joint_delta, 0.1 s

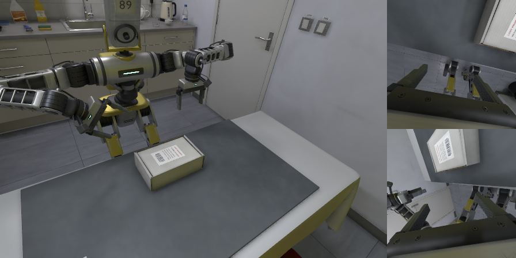R joints 100 77 -92 122 -44 60 -145, 347 -155 943, -1 79 -62, 1 -61 -79, 110. L joints 118 54 -97 125 112 -94 71, 331 188 933, 1 0 -100, 2 -100 0, 110. Torso joints 275. Base. Camera 1022 -300 1412, -64 49 -59, 55 83 8

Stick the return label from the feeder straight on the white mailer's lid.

R501500500501500500500500 L500500500501501500500500 B502500500
